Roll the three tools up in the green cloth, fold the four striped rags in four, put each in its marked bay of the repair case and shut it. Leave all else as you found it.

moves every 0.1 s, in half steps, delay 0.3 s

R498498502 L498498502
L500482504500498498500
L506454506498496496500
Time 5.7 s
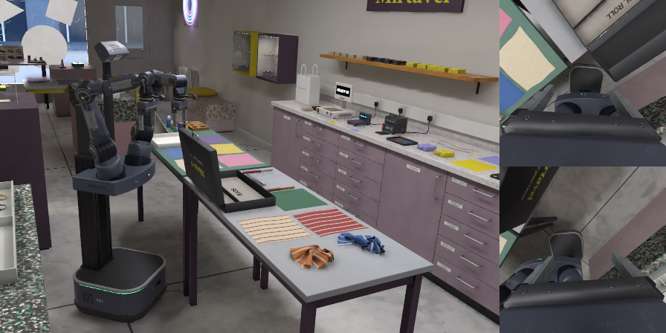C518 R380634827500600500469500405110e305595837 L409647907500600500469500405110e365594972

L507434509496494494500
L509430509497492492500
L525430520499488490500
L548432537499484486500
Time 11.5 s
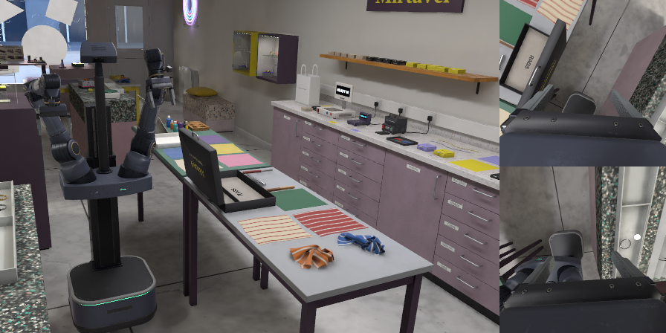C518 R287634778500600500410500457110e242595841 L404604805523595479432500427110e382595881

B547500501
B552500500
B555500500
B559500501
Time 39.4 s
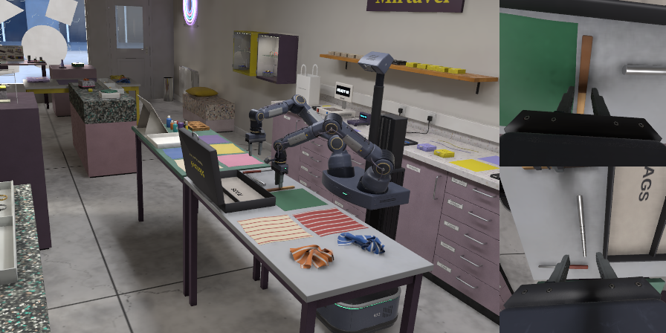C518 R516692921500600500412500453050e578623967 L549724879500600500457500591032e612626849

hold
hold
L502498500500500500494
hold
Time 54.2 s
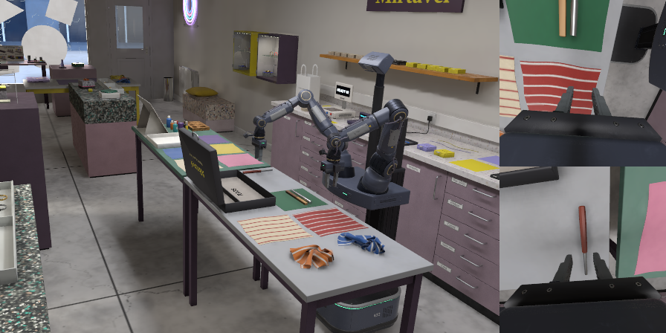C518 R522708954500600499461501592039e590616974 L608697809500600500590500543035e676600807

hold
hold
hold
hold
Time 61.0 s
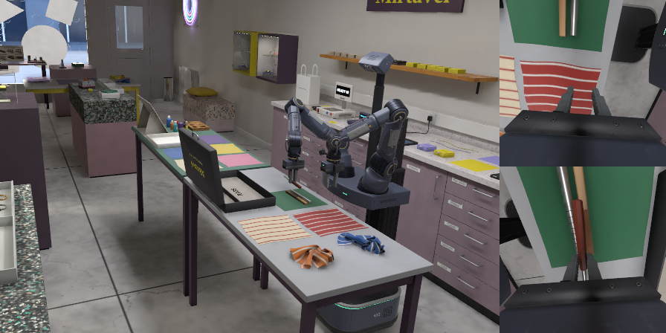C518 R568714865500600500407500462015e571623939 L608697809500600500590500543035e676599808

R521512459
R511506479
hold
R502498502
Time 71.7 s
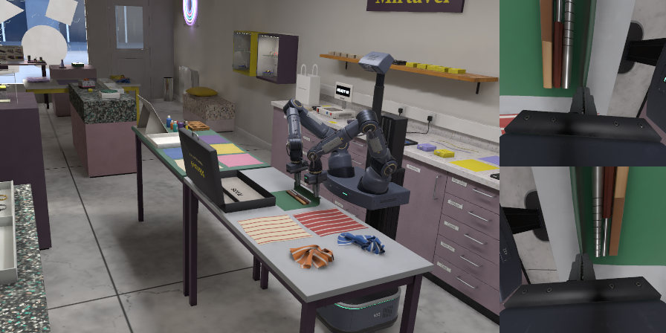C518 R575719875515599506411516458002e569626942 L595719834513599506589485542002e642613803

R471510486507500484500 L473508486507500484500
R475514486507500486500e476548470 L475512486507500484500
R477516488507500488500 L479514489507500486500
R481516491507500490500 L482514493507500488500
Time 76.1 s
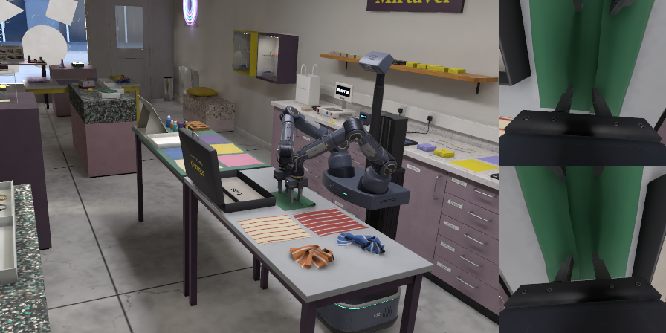C518 R554726859500600500410500457036e564634929 L567726828500600500591500542036e628623805

hold
hold
hold
R492484499500500500488e498506504 L494486496500500500488
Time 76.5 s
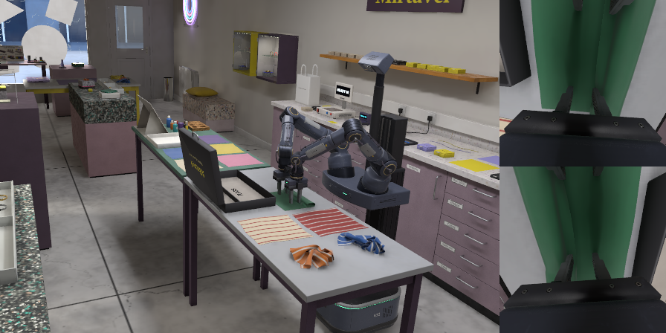C518 R554727858500600500410500457036e564635929 L567727827500600500591500543036e628624805

R480472497 L485474487
R462468495 L474468476
R450472495 L466472468
R440484494 L461482461
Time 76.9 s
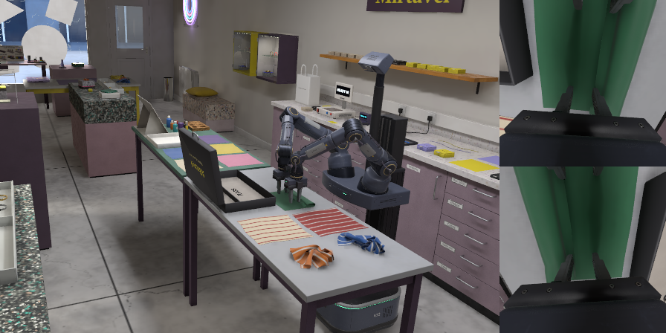C518 R553725858500600500410500457036e564635929 L566725827500600500590500543036e628624805

R438494494 L459492459
R452498497 L466498468
R468498498 L478500476
R484498499 L489498487
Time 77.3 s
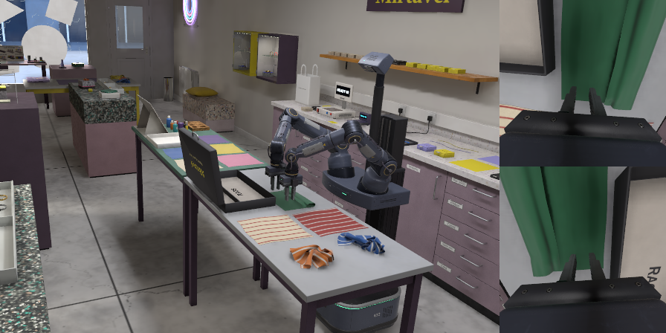C518 R541720857500600500410500457024e563636929 L558721820500600500591500542024e627626804

hold
hold
hold
R500508500 L500506502
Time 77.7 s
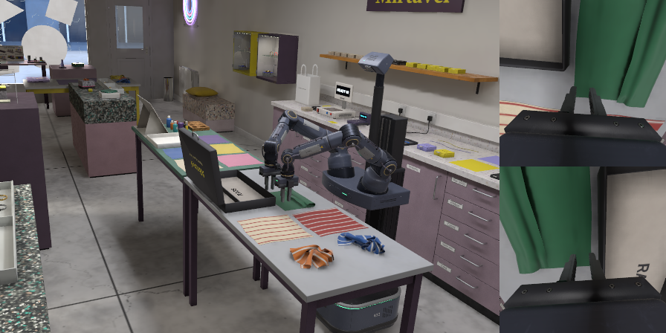C518 R535720857500600500410500457024e562639927 L554721815500600500590500543024e624629803

R498516500 L498516500
R498524500 L498524500
R498526500 L498526498
R498526500 L500526500
R500524500 L500524500
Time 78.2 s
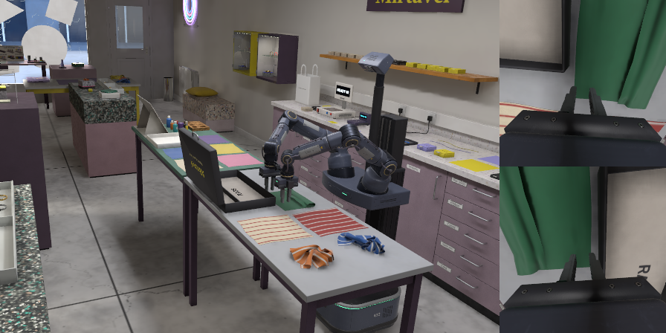C518 R535722856500600500410500457024e562640926 L553722815500600500591500542024e624630803

R502518500 L500518500
R502510500 L502512500
R502504500
L502502500
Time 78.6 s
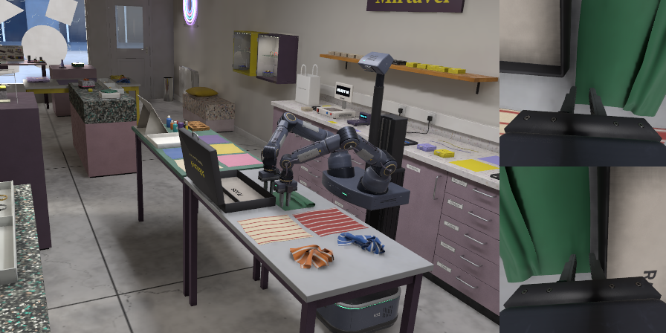C518 R534728856500600500410500457024e561643925 L553728815500600500591500542024e622633803

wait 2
R502502500500500500497 L502502500500500500497
R502502500500500500496
R502502500500500500508
L502502500500500500508
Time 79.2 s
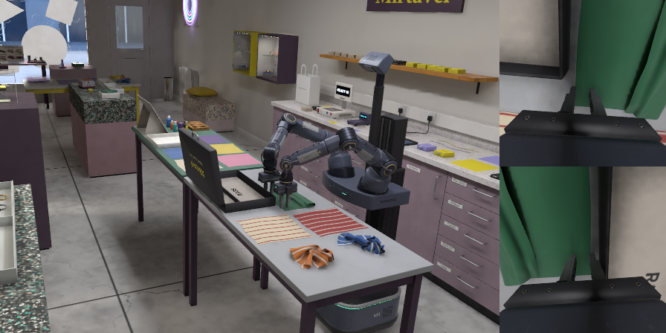C518 R534729856500600500410500457024e560643925 L553729815500600500591500543024e621634803

R502502502500500500497
Re496508504 L502502500500500500497
hold
hold
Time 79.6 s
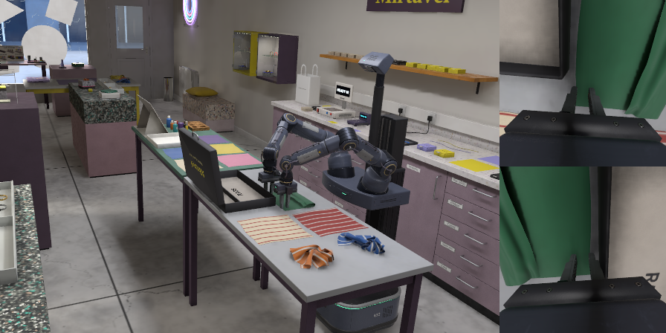C518 R534729856500600500410500457022e560643925 L553729815500600500591500543021e621634803

R502502502500500500497 L502502500500500500508
hold
R502502500500500500497 L502502500500500500497
hold
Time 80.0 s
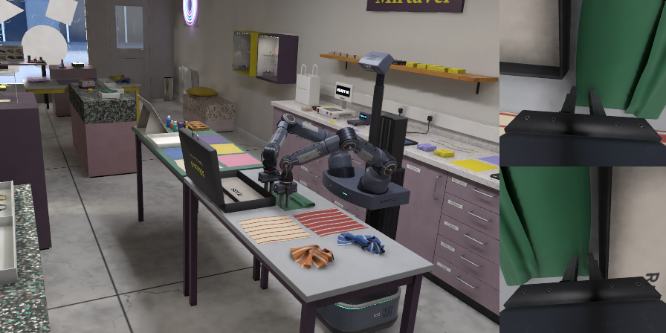C518 R534729856500600500410500457014e560644925 L553729815500600500591500543022e621634803

R502502502500500500497
hold
R502502502500500500497
L504502500500500500508
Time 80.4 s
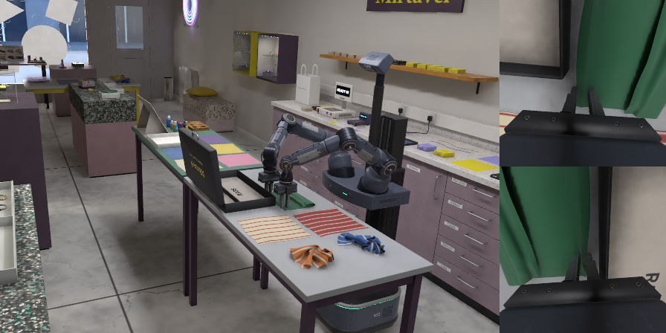C518 R534729856500600500410500457007e560644925 L553729815500600500591500543020e621634803

hold
L502502500500500500497
hold
hold
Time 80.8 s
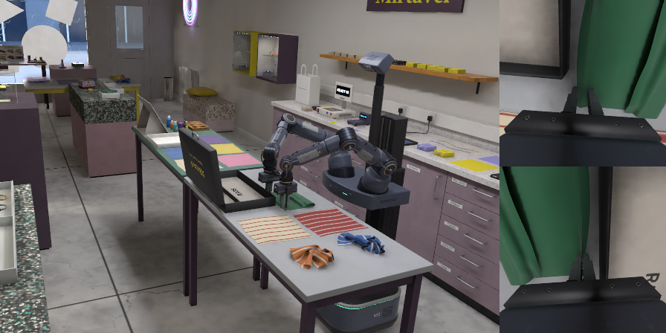C518 R534729856500600500410500457002e560644925 L553729815500600500591500542017e621634803

L502502500500500500508
hold
L502502500500500502497
hold
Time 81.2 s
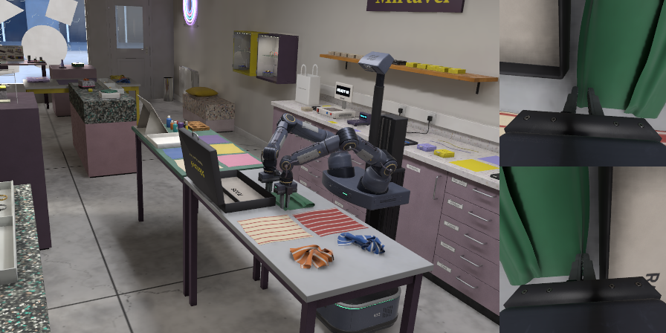C518 R534729856500600500410500457002e560644925 L553729815500600500591500542015e621634803

hold
L502502500500500500497
hold
L502502500500500500497
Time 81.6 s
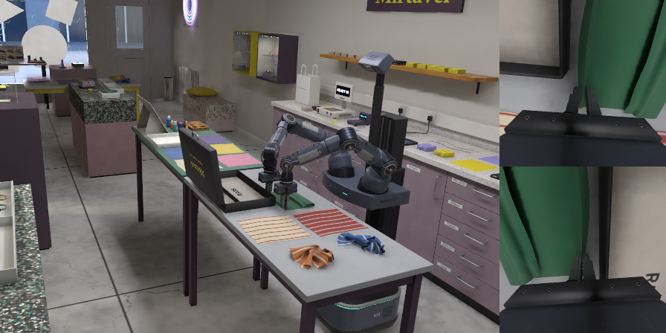C518 R534729856500600500410500457002e560644925 L553729815499600500591500542012e621634802

hold
hold
L504502502
R504502502 L506502502
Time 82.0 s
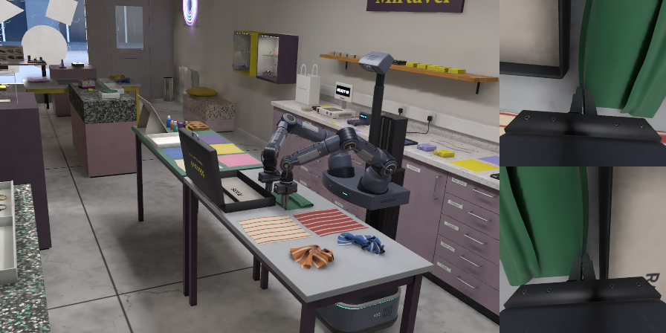C518 R534729856500600500410500457002e560644925 L553729815500600500591500542002e621634802

R506502504 L506502502
R508502505 L508502503
R508502505 L508502503
R508502505 L508502503500500498497
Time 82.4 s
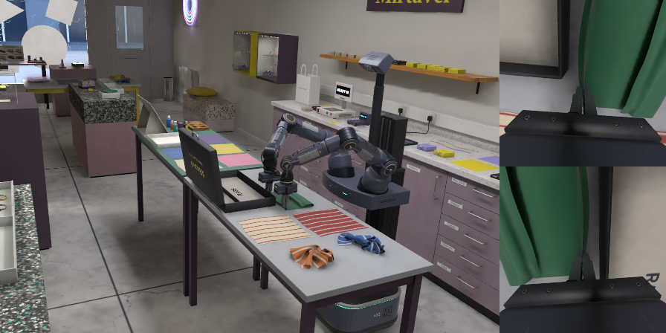C518 R534729856500600500410500457002e560644925 L553729815499600500591500542002e621633802

L508502503
R506502504 L508502505
R508502505 L508502503500500500508
L506502502
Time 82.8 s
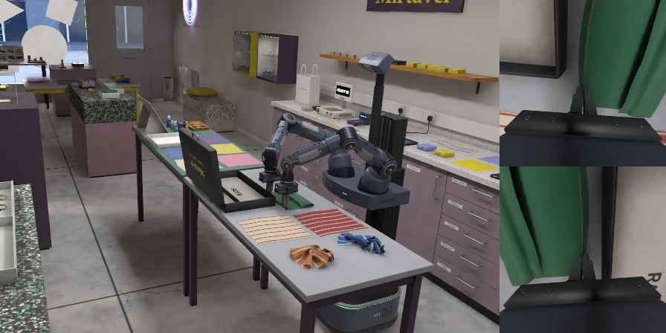C518 R535729857500600500410500457002e560643926 L554729815500600500591500543002e622633802

hold
hold
hold
R502502502
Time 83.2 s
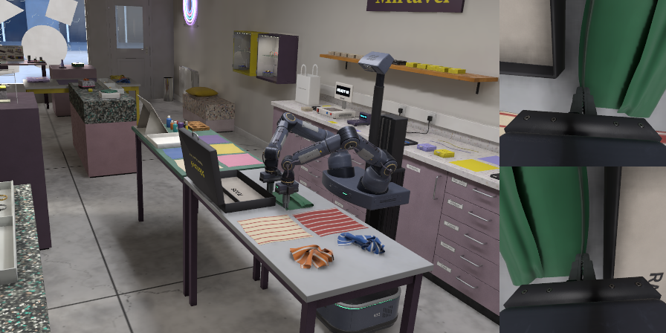C518 R536729857500600500410500457002e560643926 L554729816500600500590500543002e622632802

hold
hold
R502502502500500500497 L504502500500500500504
hold
hold
R502502502500500500504
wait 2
